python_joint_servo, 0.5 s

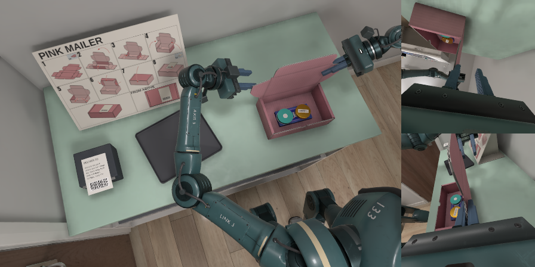R joints 74 40 -70 81 -52 64 -62, 536 -71 154, -2 86 -50, 100 1 -1, 2. L joints 65 41 -50 69 -60 81 -69, 564 169 156, 2 -87 -50, 100 2 0, 35. Torso joints 372. Base. Camera 188 422 958, 29 -7 -95, -25 -97 0
right.servo_j([1.294, 0.705, -1.223, 1.408, -0.915, 1.113, -1.090])
right.gripper.move(0.002)
left.servo_j([1.139, 0.723, -0.871, 1.208, -1.049, 1.411, -1.196])
left.gripper.move(0.035)
torso.move(0.372)
base.move(0.000, 0.000, 0.000)

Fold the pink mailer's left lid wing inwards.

right.servo_j([1.293, 0.705, -1.224, 1.406, -0.917, 1.113, -1.093])
right.gripper.move(0.000)
left.servo_j([1.066, 0.798, -0.863, 1.452, -1.055, 1.301, -1.081])
